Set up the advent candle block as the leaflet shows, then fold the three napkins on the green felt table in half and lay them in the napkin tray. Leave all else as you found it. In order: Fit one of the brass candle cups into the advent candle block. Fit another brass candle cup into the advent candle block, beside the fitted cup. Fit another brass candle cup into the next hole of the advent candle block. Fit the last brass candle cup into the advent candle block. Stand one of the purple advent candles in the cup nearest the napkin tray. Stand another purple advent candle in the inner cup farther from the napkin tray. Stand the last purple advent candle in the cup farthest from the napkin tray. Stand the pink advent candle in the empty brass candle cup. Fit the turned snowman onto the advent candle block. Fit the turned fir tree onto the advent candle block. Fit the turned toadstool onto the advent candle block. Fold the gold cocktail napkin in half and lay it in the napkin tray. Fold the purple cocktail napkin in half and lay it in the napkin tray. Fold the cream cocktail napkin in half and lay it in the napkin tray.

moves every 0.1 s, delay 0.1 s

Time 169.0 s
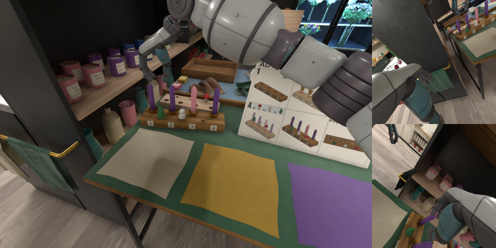C537 R474556396503599512405499531035t521530653i530586655m506585655e582532317 L353571295500600501493501400119t521513652i530370654m506370654e339587183 E504537

R524500516501515500500t500498500i500501500m500502500
R531501516501514500500i500501500
R539501516500513500500t500498500i500502500m500502500e523496492
R543502516500513500500e525496491
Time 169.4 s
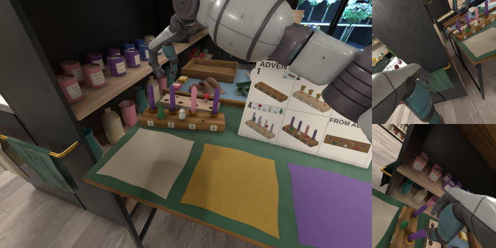C537 R482555403507599512414500551038t521529653i530587655m506587655e586529316 L353571295500600501493501400119t521513652i530370654m506370654e339587183 E504537

R546502517500513500500t500498500i500502500m500502500e524497491
R548503518500513500500e523500491
R548503519501512500500t501497500i500502500m500502500e521500492
R546504518501511500500t501499500i500501500e520501492
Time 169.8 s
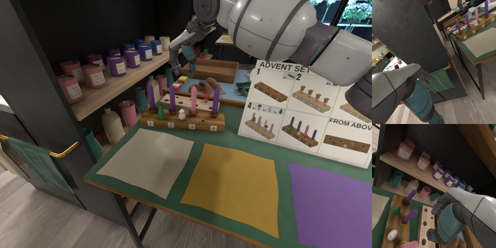C537 R502556410509599510427500568043t521527653i530589655m506590655e596529312 L353571295500600501493501400119t521513652i530370654m506370654e339587183 E504537

R541504517500511499500t500497500i500502500m500502500
R536504517500510499500t500499500
R527505517500509500500t500497500i500502500m500502500
R521508517500508500500
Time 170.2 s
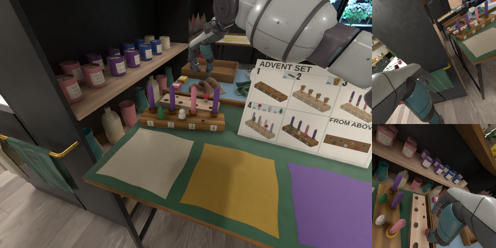C537 R517557416511599508437500577046t521525653i530591655m506591655e602529309 L353570295500600501493501400119t521513652i530370654m506370654e339587183 E504537

R514514517500508500500i500501500
R509522517501507499500
R505532517501506499500e494510503
R503538518501505500500e492512505
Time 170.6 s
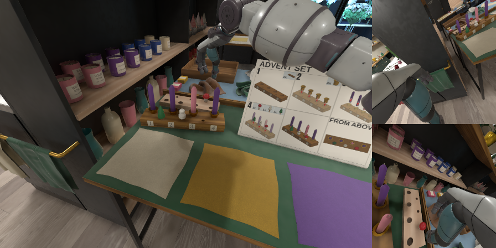C537 R526563424511599507447500585050t521523653i530593655m506593655e601531310 L353570295500600501493501400119t521513652i530370654m506370654e339587183 E504537

R500540517500505500500
R498537515500504500500
R496529512501503500500
R497522508
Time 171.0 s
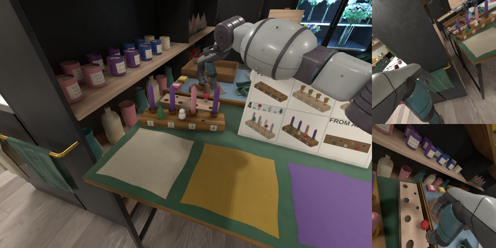C537 R526578430512599506453501588050t521523653i530593655m506593655e597537312 L353570295500600501493501400119t521513652i530370654m506370654e339587183 E504537

R498512504
hold
hold
hold
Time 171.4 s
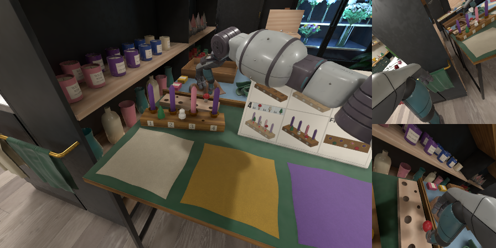C537 R525584433512599507454500589050t521523653i530593655m506593655e595540313 L353570295500600501493501400119t521513652i530370654m506370654e339587183 E504537

hold
R501502500
R501506500499501500500
R501510501499501501500
R501512501
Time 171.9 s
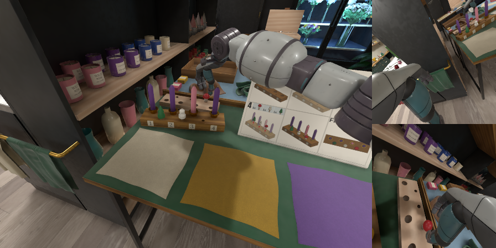C537 R526585433512599506455500589050t521523653i530593655m506593655e595541313 L353570295500600501493501400119t521513652i530370654m506370654e339587183 E504537

R501513501
R500514500t500501501i500499500m500499500
R500514500e500503500
R500513500t500502500
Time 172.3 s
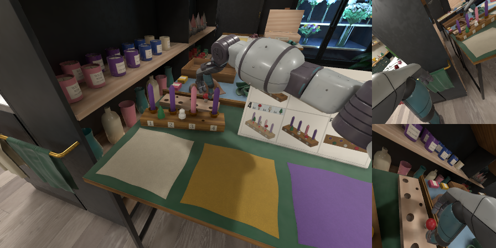C537 R526591433511599506455500589050t521523653i530592655m506593655e595544313 L353570295500600501493501400119t521513652i530370654m506370654e339587183 E504537

R500509500
R500508499
hold
hold
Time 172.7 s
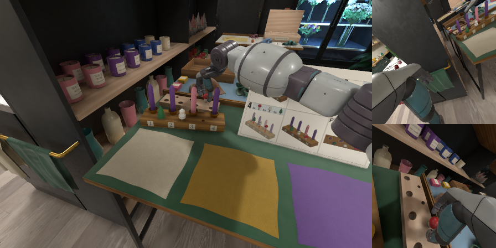C537 R526595433511599506455500589047t521525653i530592655m506592655e595545312 L353571295500600501493501400119t521513652i530370654m506370654e339587183 E504537

R500500500
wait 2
Rt500503500i500496500m500496500
Rt500506500i500493500m500492500
Rt500510500i500490500m500489500
Rt500511500i500489500m500489500
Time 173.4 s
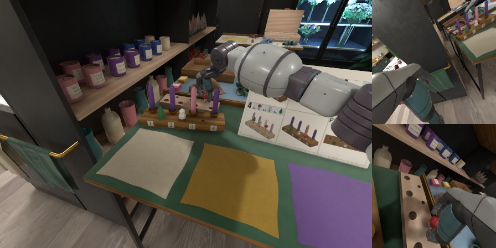C537 R526595433511599506455500589041t522527653i530588655m506588655e595545312 L353571295500600501493501400119t521513652i530370654m506370654e339587183 E504537

Rt500509500i500494500m500494500
Rt500499500i500499500m500499500
Rt500504498i500497498m500498498
Rt501509497i500494498m500496498
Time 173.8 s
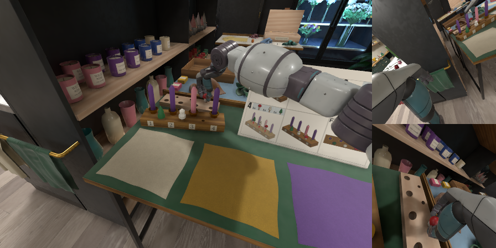C537 R526595433511599506455500589027t522534654i530581655m506581656e595545312 L353571295500600501493501400119t521513652i530370654m506370654e339587183 E504537

Rt501513497i500492498
hold
Rt501512497i499492498m501495498
hold
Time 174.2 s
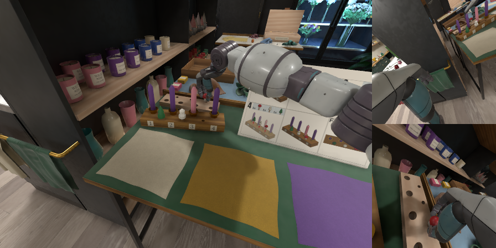C537 R526595433511599506455500589025t522535653i530580654m505580655e595545312 L353571295500600501493501400119t521513652i530370654m506370654e339587183 E504537

hold
R500493500
R500484500
R500474500
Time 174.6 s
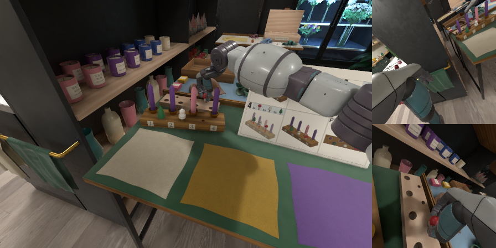C537 R526594433511599506455500589025t522535653i530580654m506580654e595545312 L353571295500600501493501400119t521513652i530370654m506370654e339587182 E504537

R500469499
R501464497
R502461494e503479500
R503460491e507479497
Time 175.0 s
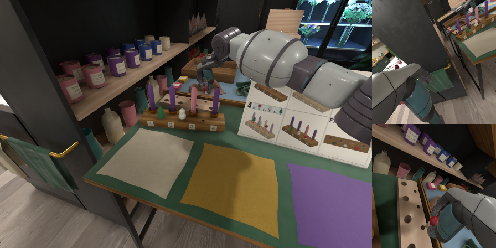C537 R526583432511599506455500589025t522535653i530580654m506580654e596540313 L353571295500600501493501400119t521513652i530370654m506370654e339587183 E504537

R503462489e508480496
R502467487e509485495
R501472486499499500500e509486495
R499476482499496500500e511489494
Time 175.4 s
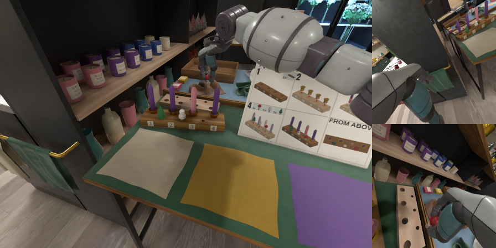C537 R527567428511599506455500589025t522535653i530580654m506580654e599532311 L353571295500600501493501400119t521513652i530370654m506370654e339587183 E504537

R499478479499492500500
R496477475499488500500
R495480471499485500500
R493482469499482501500
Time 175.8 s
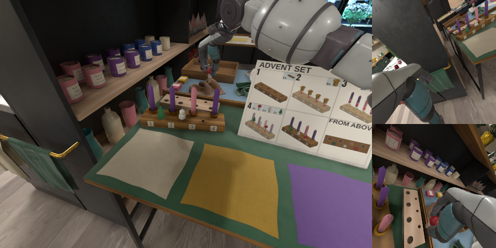C537 R526558420511599507446500584025t522535653i530580654m506580654e604529309 L353571296500600501493501400119t521513652i530370654m506370654e339588183 E504537

R493485468499480501500e515500492
R494489469499480500500e513502493
R494491470499481500500e511503494
R495497471499482500500e511506494
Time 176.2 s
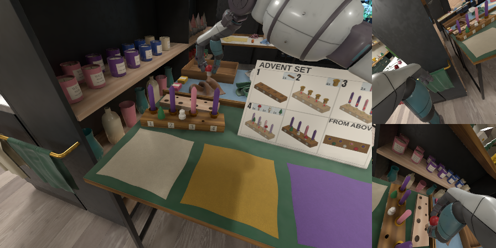C537 R523551408508599509426500568025t522535653i530580654m506580654e610529305 L353571296500600501493501400119t521513652i530370654m506370654e339588182 E504537

R495499472499482501500e511506494
R496504471499483501500
R497507471499483500500
R496509471499483500500
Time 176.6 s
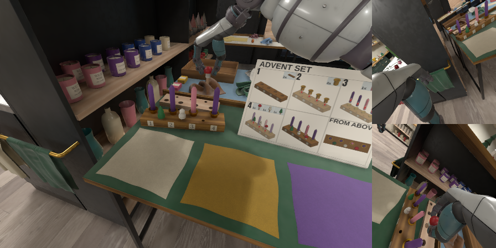C537 R521550396506599511412500547025t522535653i530580654m506580654e615531302 L353570295500600501493501400119t521513652i530370654m506370654e339587183 E504537

R496511472499483501500
R497513475499484501500
R498514480500485500500
R499516487500487500500e503509498
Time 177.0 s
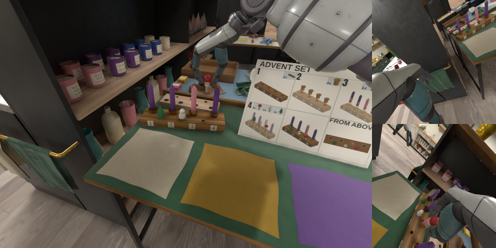C537 R520553386503599512404499528025t522535653i530580654m506580654e619537300 L353570295500600501493501400119t521513652i530370654m506370654e339587183 E504537

R499519493499488500500
R500526499499490500500
R500534503499491500500
R501540506499494500500
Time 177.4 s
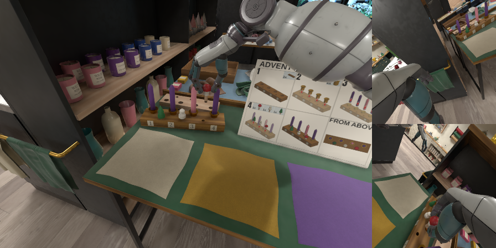C537 R519561381500599513400499509025t522535653i530580654m506580654e619542300 L353570295500600501493501400119t521513652i530370654m506370654e339587183 E504537

R501541507499496500500e497519500
R501536508500498500500e498515499
R501529508e497514500
R501523507e498511500
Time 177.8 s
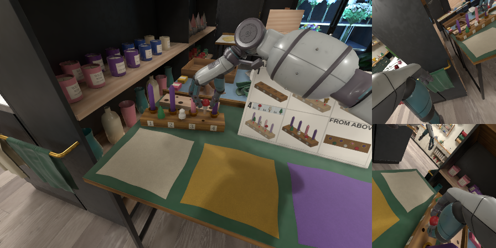C537 R519577383499599512400499502025t522535653i530580654m506580654e618550300 L353571295500600501493501400119t521513652i530370654m506370654e339587182 E504537

R501517506e499506500
R501508504
hold
R500500500t500512497m500496499
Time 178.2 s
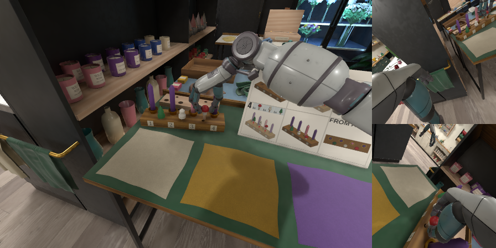C537 R520584386499599512400499502025t522535653i530580654m506580654e617553300 L353571295500600501493501400119t521513652i530370654m506370654e339587182 E504537

hold
hold
R499501500
R498503500500500501500
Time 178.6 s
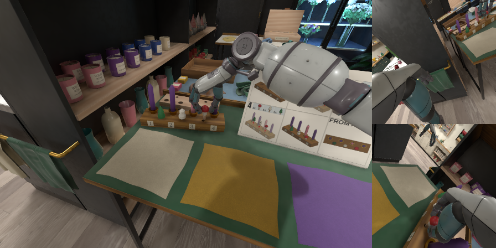C537 R520585386499599512400499502025t521535653i530580654m506580655e617553300 L353571295500600501493501400119t521513652i530370654m506370654e339587183 E504537

R497504500
R498504501
hold
R500501500
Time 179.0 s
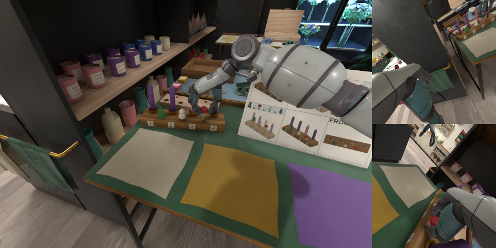C537 R519586386498599512400498502025t521535653i530580654m506580655e617554300 L353571295500600501493501400119t521513652i530370654m506370654e339587183 E504537

hold
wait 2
R500501500
R500502499
R500503499
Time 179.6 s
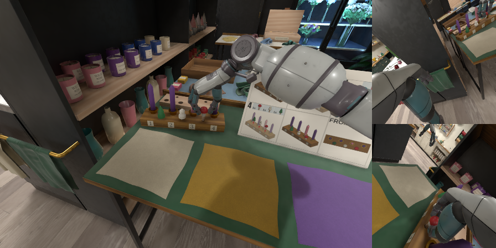C537 R519586386498599512400498502025t521535653i530580654m506580655e617554300 L353571295500600501493501400119t521513652i530370654m506370654e339587183 E504537

R500504500
R500505500
R500506500
R500506500
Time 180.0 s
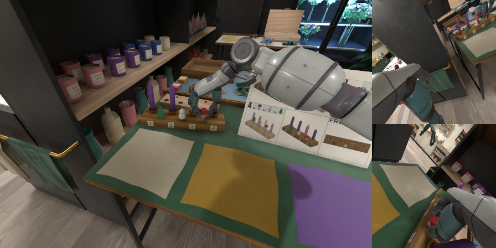C537 R519588386498599512400498502025t521535653i530580654m506580655e617555300 L353571295500600501493501400119t521513652i530370654m506370654e339587183 E504537

R500506500
R500506500
R500506500
R500505500
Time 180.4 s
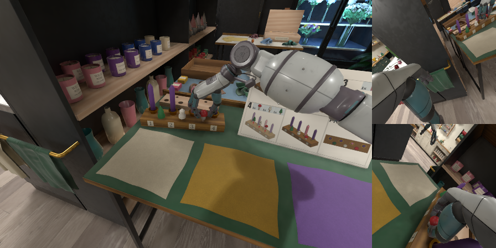C537 R519590386499599512400498502025t521535653i530580654m506580655e617556299 L353571295500600501493501400119t521513652i530370654m506370654e339587183 E504537

R500503500
hold
hold
Rt500509498i500494498m500496499
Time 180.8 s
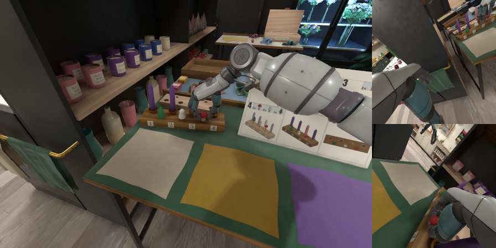C537 R519592386498599512400498502025t521535653i530580654m506580655e617557299 L353571295500600501493501400119t521513652i530370654m506370654e339587183 E504537

Rt500503500i500498500m500499500
Rt500499500i500501500m500501500
hold
Ri500501500m500501500
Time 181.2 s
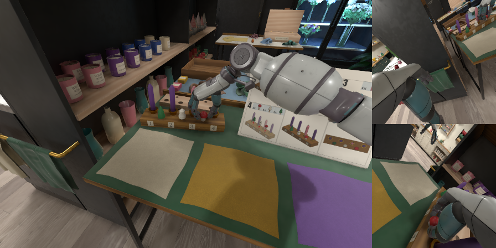C537 R519592386498599512400498502028t521533653i530581655m505581655e617557299 L353571295500600501493501400119t521513652i530370654m506370654e339587183 E504537

Rt500499500i500501500m500501500
Rt500497500i500503500m500503500
Rt500493500i500508500m500508500
Rt500495500i500506500m500506500
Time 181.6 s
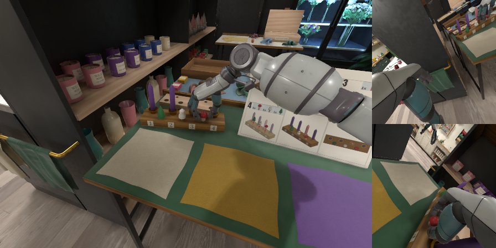C537 R519592386498599512400498502032t521531653i530583655m505583655e617557299 L353571295500600501493501400119t521513652i530370654m506370654e339587183 E504537

Rt500498500
hold
hold
hold
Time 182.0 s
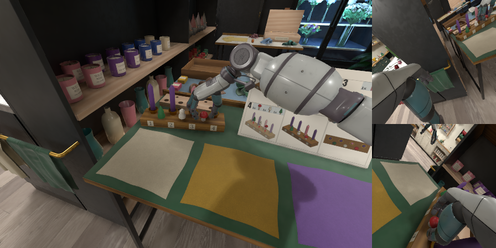C537 R519592386498599512400498502041t521528653i530588655m505588655e617557299 L353571295500600501493501400119t521513652i530370654m506370654e339587183 E504537

R500489500
R500479499
R499469495
R497470488499502499500e505483499
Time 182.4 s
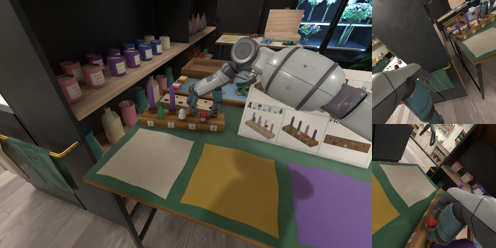C537 R519586386498599512400498502040t521528653i530588655m505588655e617555300 L353571295500600501493501400119t521513652i530370654m506370654e339587183 E504537

R493474479499506499500e511482495
R489482471499509498500t500499500
R485490472499511499500
R485496479499513500500i500501500m500501499
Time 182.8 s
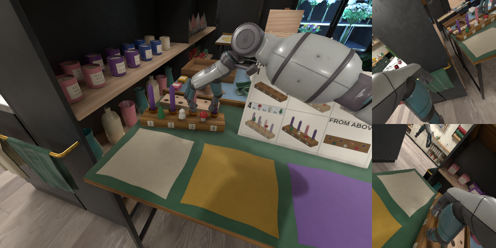C537 R516577378501599512400500509040t521528653i530588655m505588655e620549298 L353571295500600501493501400119t521513652i530370654m506370654e339587183 E504537

R485500485499514501500
R485500487498515501500
R486499488498517501500
R487499488498518501500t500499500i500501500m500501500e502492499
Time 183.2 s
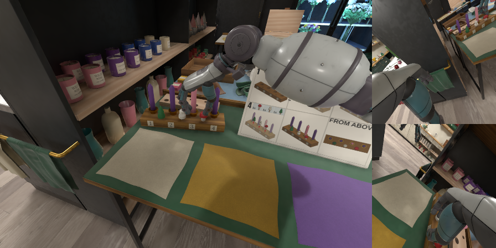C537 R509576370503600509405500532042t521527653i530589655m505589654e622547297 L353571295500600501493501400119t521513652i530370654m506370654e339587183 E504537

R487500489499518501500e501492500
R487499489499518502500t500498500e501493500
R487500489498518502500
R487500489498518501500
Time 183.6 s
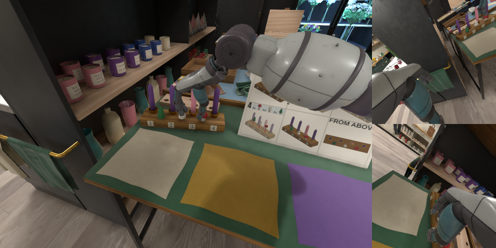C537 R504576366503600506416500555044t521526653i530590655m505590654e623545297 L353571295500600501493501400119t521513652i530370654m506370654e339587183 E504537

R486500489499517501500
R486500488499517501500
R486500487499517501500
R486501487499517501500
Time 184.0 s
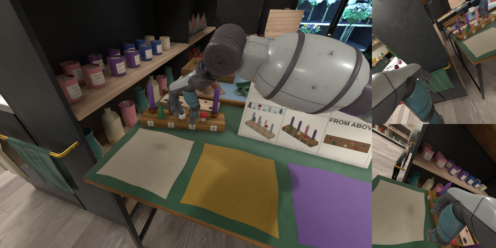C537 R499576361503600503432500574045t521525653i530590655m505590654e620543299 L353571295500600501493501400119t521513652i530370654m506370654e339587183 E504537

R485501487500516501500e489495508
R485502488500516501500e487495509
R485502488500516501500e484496510
R486503487499517501500e482498511
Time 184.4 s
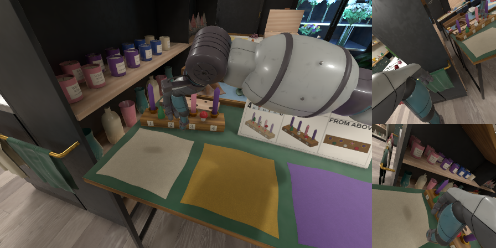C537 R493576357502600502449499586045t521525653i530590655m505590654e615541302 L353571295500600501493501400119t521513652i530370654m506370654e339587183 E504537

R486503487499517501500e482498511
R486503488500516501500
R486502489500514501500
R488503490500513500500
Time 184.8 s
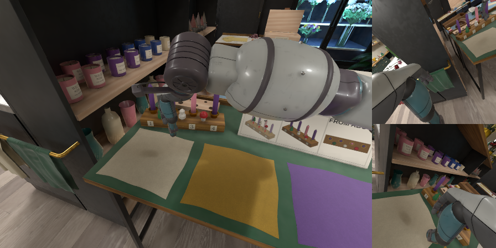C537 R487578351500600501473499596045t521525653i530590655m505590654e608541306 L353571295500600501493501400119t521513652i530370654m506370654e339587183 E504537

R491502492500510500500
R493502494500507500500
R497501497500504500500
hold
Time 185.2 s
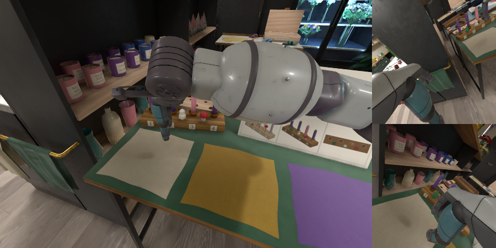C537 R483579348500600501486499599045t521525653i530590655m505590654e602541310 L353571295500600501493501400119t521513652i530370654m506370654e339587183 E504537

hold
B500499499
B498496497
B494491491
B488484484
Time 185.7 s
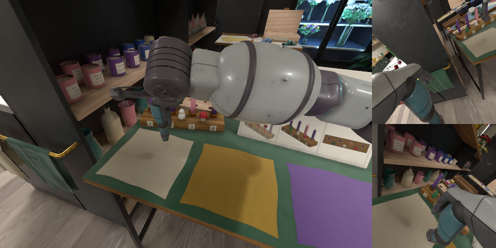C537 R483579348500600501486499599045t521525653i530590655m505590654e601541310 L353571295500600501493501400119t521513652i530370654m506370654e339587182 E504537

B484477477
B480471472
B477468468
B475465466
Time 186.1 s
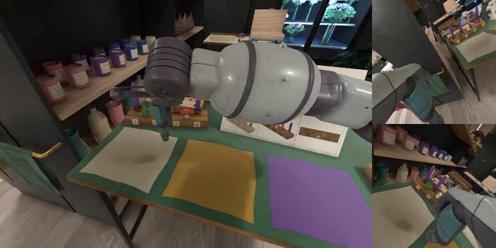C537 R483579348500600501486499599045t521525653i530590655m505590654e601541310 L353571295500600501493501400119t521513652i530370654m506370654e339587183 E504537

B475464464
B475464464
B476466466
B478469469
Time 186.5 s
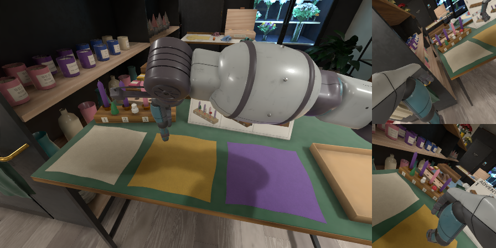C537 R483579348500600501486499599045t521525653i530590655m505590654e601541310 L353571295500600500493500400119t521513652i530370654m506370654e339587183 E504537

B481473473
B485478478
B489485485
B494492492
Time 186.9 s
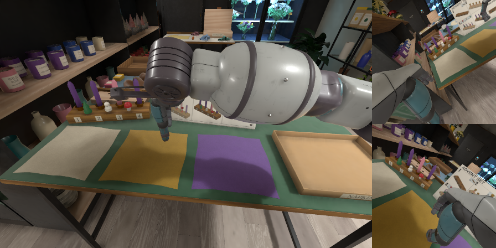C537 R483578348500600501486499599045t521525653i530590655m505590654e601542310 L353571296500600501493501400119t521513652i530370654m506370654e338587183 E504537

hold
hold
hold
hold
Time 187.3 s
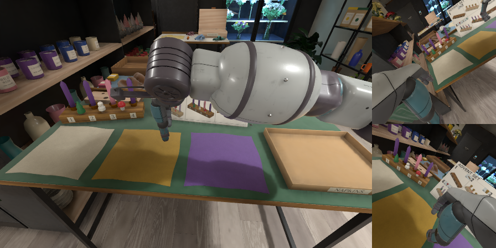C537 R483579348500600501486499599045t521525653i530590655m505590654e601541310 L353571295500600501493501400119t521513652i530370654m506370654e339587183 E504537

hold
hold
hold
hold
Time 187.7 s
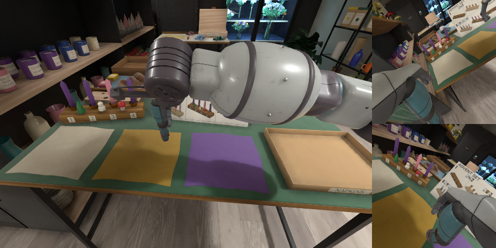C537 R483579348500600501486499599045t521525653i530590655m505590654e601541310 L353571295500600501493501400119t521513652i530370654m506370654e339587183 E504537

hold
L501500501
L502500502
L503501504500501499500
L504501505e500504505
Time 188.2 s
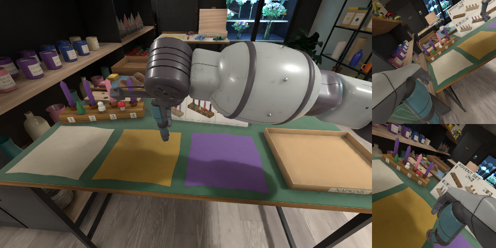C537 R483579348500600501486499599045t521525653i530590655m505590654e601541310 L354571296500600501493501400119t521513652i530370654m506370654e339587183 E504537

L505502507501501499500e500504507
L507502508501501499500e500504507
L509502510501502499500e499503508
L510502511501502499500e499503510
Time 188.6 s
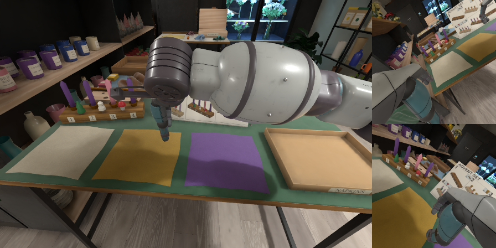C537 R483579348500600501486499599045t521525653i530590655m505590654e601541310 L356572299502600501491502400119t521513652i530370654m506370654e339588185 E504537

L511503512501503498500e499504511
L513503513501503498500e500505514
L514503514501503498500e500504514
L516502516501503498500e499504516
